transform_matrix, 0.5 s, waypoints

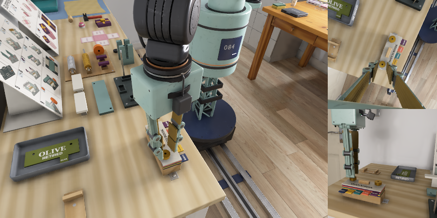R 617 -558 101, 0 0 -100, -22 98 0, 33. Camera 933 -697 552, -68 28 -68, 38 93 1
matrix: -0.976 -0.216 -0.001 0.617 -0.216 0.976 0.003 -0.558 0.000 0.003 -1.000 0.101; gripper: 0.033

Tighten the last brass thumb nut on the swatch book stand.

matrix: -0.976 -0.216 -0.001 0.617 -0.216 0.976 0.003 -0.558 0.000 0.003 -1.000 0.084
